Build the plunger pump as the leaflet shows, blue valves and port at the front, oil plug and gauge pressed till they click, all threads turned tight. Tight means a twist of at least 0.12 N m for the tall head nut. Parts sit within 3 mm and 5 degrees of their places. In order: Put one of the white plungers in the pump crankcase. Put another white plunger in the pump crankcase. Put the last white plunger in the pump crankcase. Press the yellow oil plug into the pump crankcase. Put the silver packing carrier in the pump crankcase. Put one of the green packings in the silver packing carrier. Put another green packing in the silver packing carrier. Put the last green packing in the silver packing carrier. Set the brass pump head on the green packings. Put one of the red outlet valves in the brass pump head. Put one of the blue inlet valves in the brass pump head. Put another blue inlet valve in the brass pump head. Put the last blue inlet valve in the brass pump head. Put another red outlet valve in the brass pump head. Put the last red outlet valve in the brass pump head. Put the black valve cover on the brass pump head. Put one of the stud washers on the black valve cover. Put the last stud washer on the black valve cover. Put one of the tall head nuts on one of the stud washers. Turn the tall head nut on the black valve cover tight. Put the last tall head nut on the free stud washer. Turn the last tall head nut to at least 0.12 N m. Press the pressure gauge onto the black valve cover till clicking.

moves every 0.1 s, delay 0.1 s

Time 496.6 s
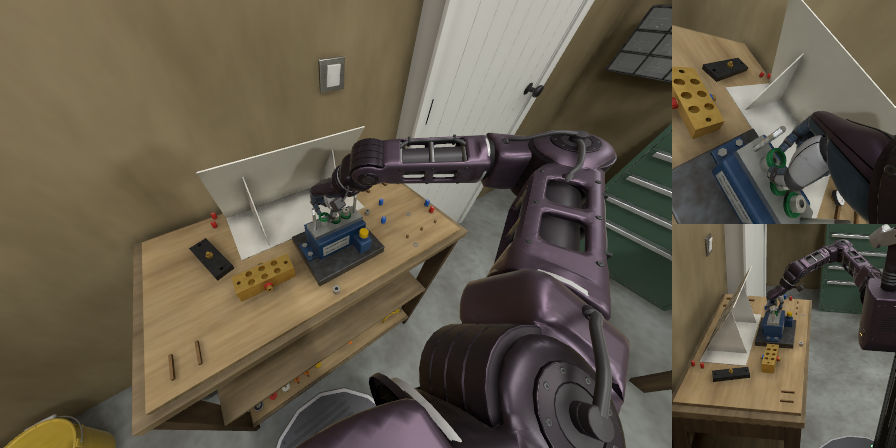C548 R493598348499600500422499562013t513521604i513556605m506538554r492535548l482534544e577547319 E468547

R499506499
R499509499
R499511499
R499511499
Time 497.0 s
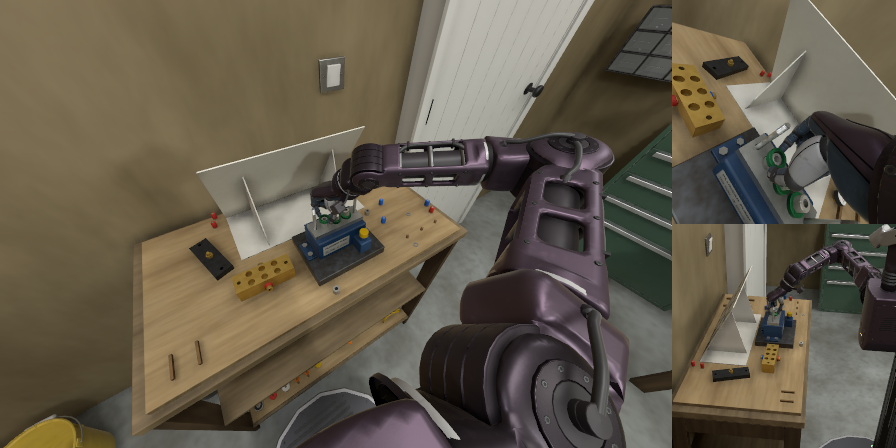C548 R493601348499600501422498562013t513521604i513556605m506538554r492535548l482534544e577548319 E468547

R500510499
hold
R499502499
R499500499
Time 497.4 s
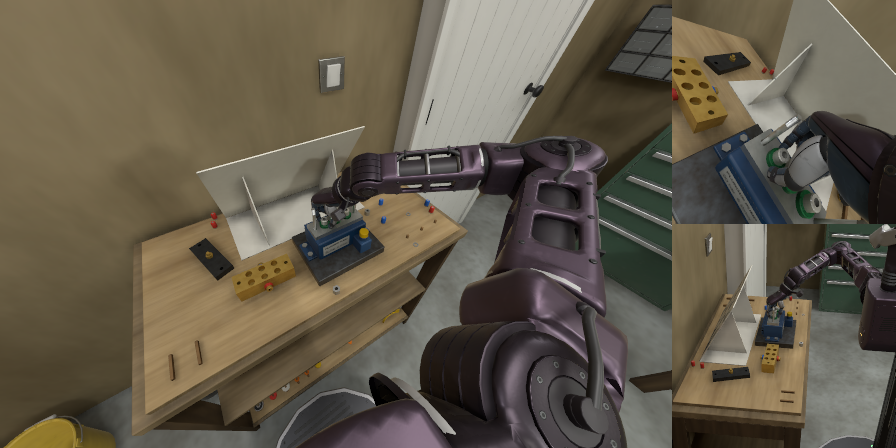C548 R493605348499600501422498562013t513521604i513556605m506538554r492535548l482534544e577549319 E468547

hold
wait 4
Rt500506499i500494499
R499499499t500502500i500498500
Rt500499500i500501500
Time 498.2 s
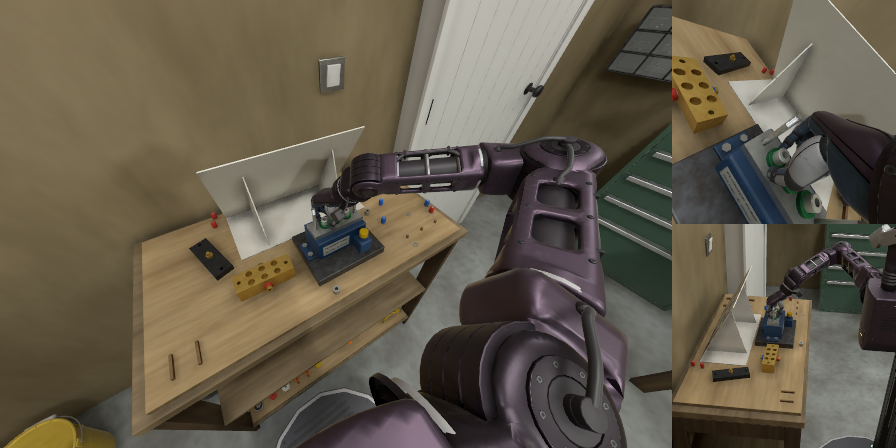C548 R493605348499600501422498562013t513521604i513556605m506538554r492535548l482534544e577549319 E468547

Rt500497500i500503500
Rt500495500i500504500
hold
Rt500498500i500504500m500499503r500500502l500500501
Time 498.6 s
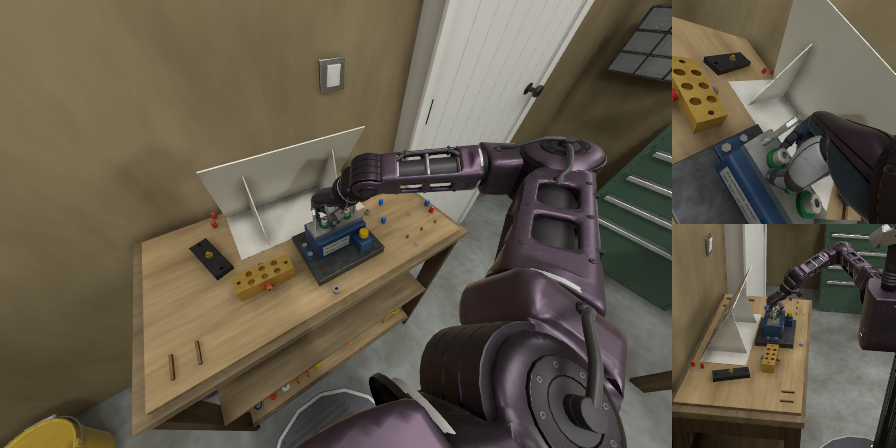C548 R493605348499600501422498562019t513517604i513560606m506538554r492535548l482534544e577549319 E468547

Rt500499500m500500505r500498503l501498503
R500498499m500500505r500499505l500499504
R499492499500502500500m500500504
R498485499500503500500m500499503r500500503l500500503
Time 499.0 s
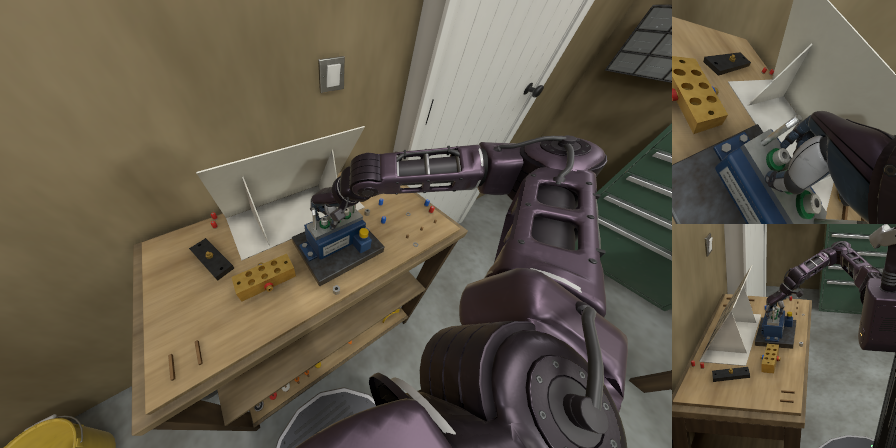C548 R493604348499600501422498562022t512516604i512563606m506537559r492534551l482533546e577549319 E468547

R494482496500506500500
R488482491500510500500r500500502
R481483486500513500500l500500501e481485510
R477484484500514500500
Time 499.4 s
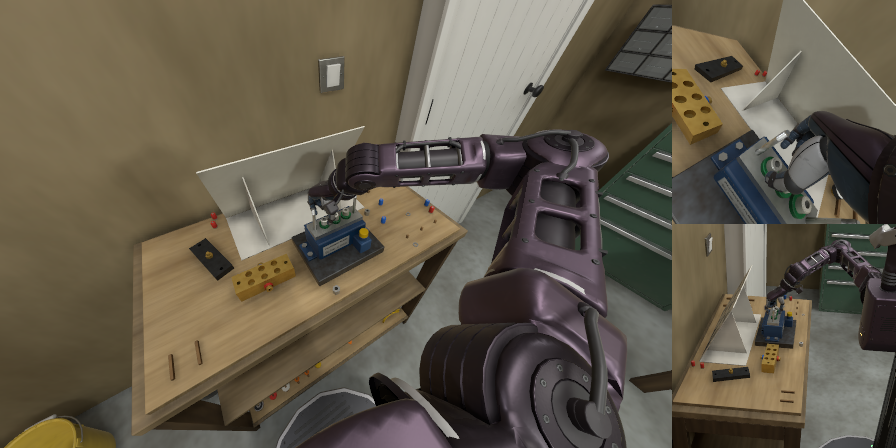C548 R491598347498600501427498569022t512515604i513564606m506536562r492534555l482533549e575547320 E468547

R479487486500512499500
R483490488500510499500
R490494493500506500500
hold
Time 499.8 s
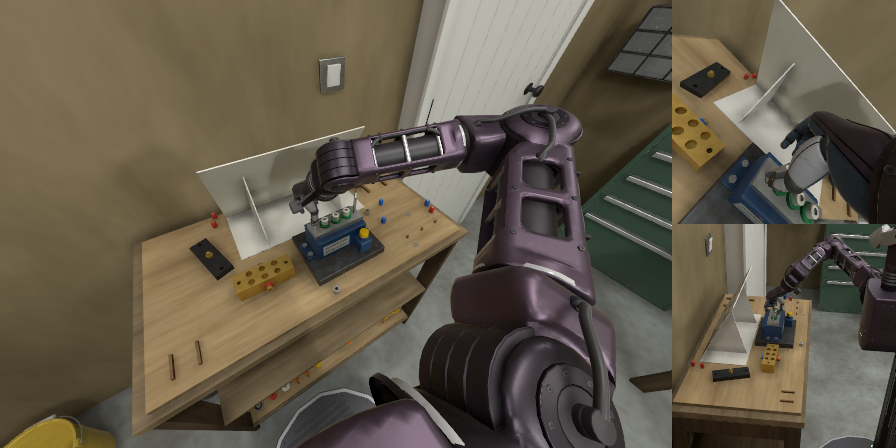C548 R483593341499600501440499580022t512515604i513564606m506536562r492534555l482533550e565541325 E468547

hold
hold
hold
Rt500499501i500501500m500500501
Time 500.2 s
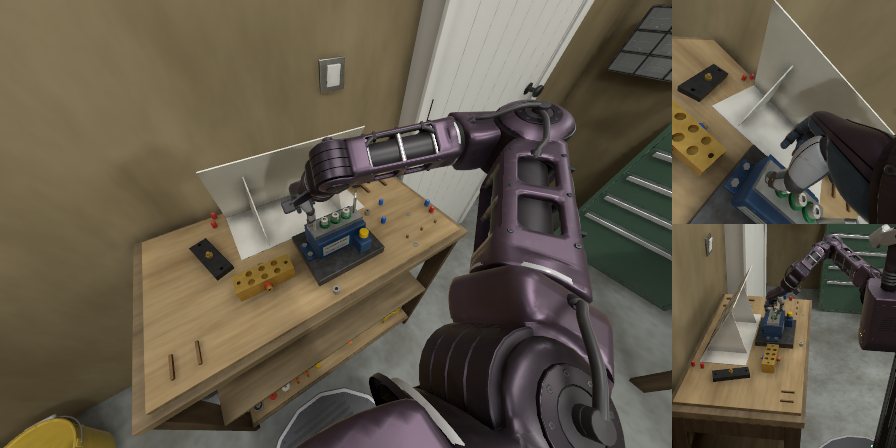C548 R482592341499600501442499581022t512515604i513564606m506536562r492534555l482533550e564540325 E468547

Rt500494501i501507501m499501509
Rt500486501i504514501m499507525
Rt500479499i504520499m499530538
Rt500480498i505517498m500546532
Rm501542516
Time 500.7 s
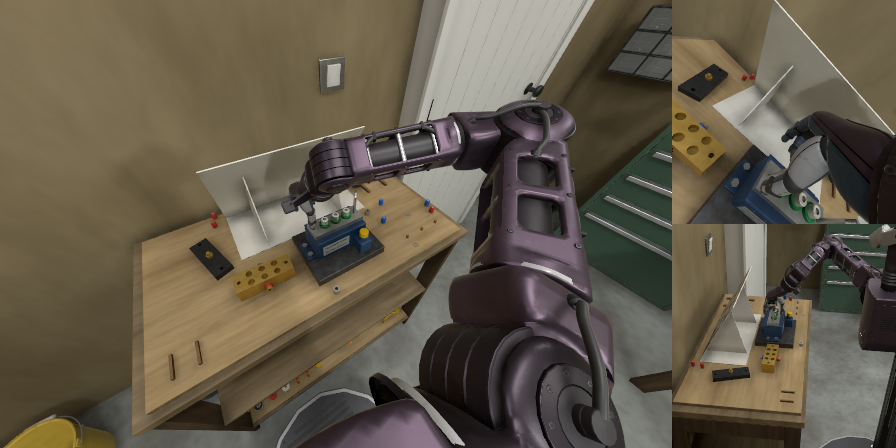C548 R482592341499600501442499581047t512502605i516578606m504544589r492534555l482533550e564540325 E468547

Ri503505499m501526503
Rm501511500
hold
R497502497500502500500t500502501i500499501m500499500
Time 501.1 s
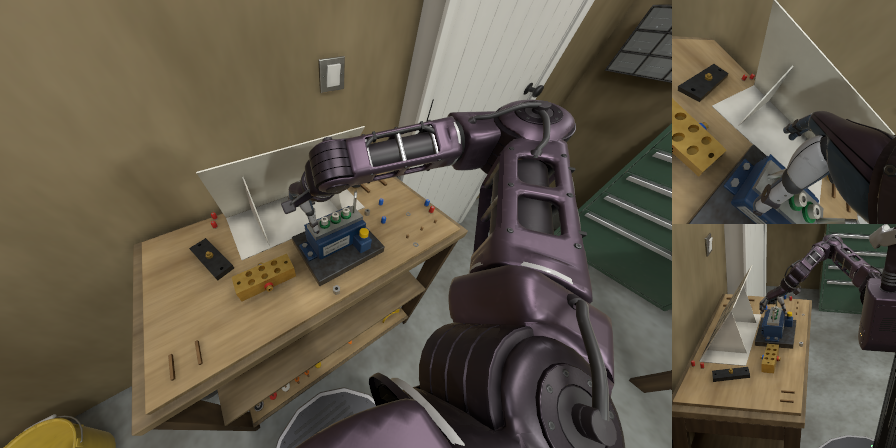C548 R482592341499600501442499581081t512489603i520589604m505588606r492534555l482533550e564540325 E468547

R491506493500506500500t500507502i500497501m500496500r500500499l500500499
R484512488500511500500t500501500i500499500m500500499r499500500l501500500e473495510
R477516484500515500500t500506502i500496501m500497500r500500499l500500499e458486511
R474518482500517500500t500499500i500499500m500499500r500500501l500500501e448482510
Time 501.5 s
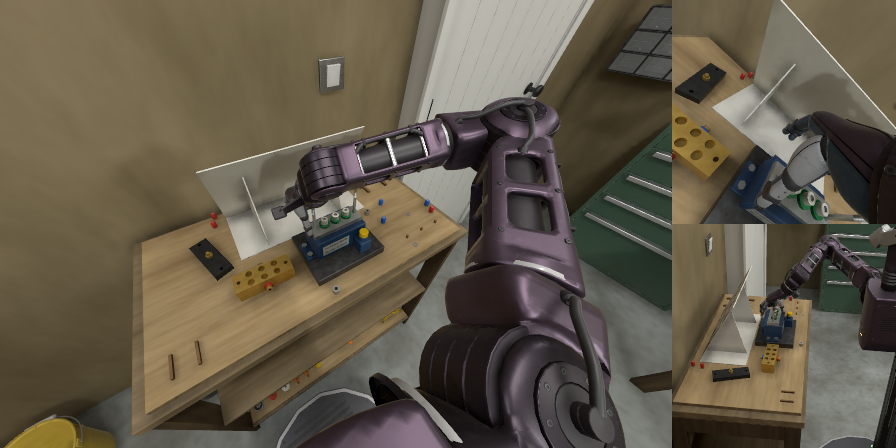C548 R479595339499600501449499586080t512494604i520587605m506586605r492534555l482533549e558539328 E468547

R473519481499518499500e439481506
R474519482499518499500e438483502
R475519482500519500500e437486497
R476519482500518500500e439488492
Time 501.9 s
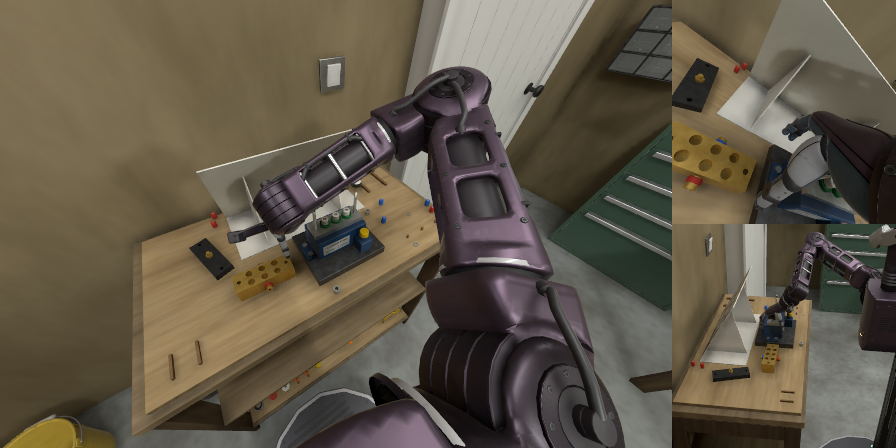C548 R468604330500600500475500597080t512493604i520585605m506585605r492534556l482533550e528531330 E468547

R476519482500517500500e440490487
R479518484500515500500e448493485
R484518488500512500500e458497486
R490517492500508500500e471501490
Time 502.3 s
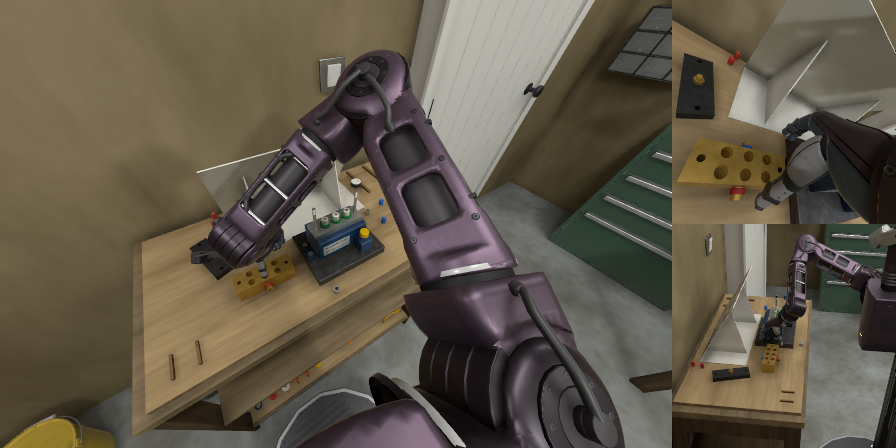C548 R459611324500600500498500600080t512493604i520586605m505585605r492534556l482533550e507528324 E468547

R495514496e483505495
R498510498
R500505499
R500502499500500500500
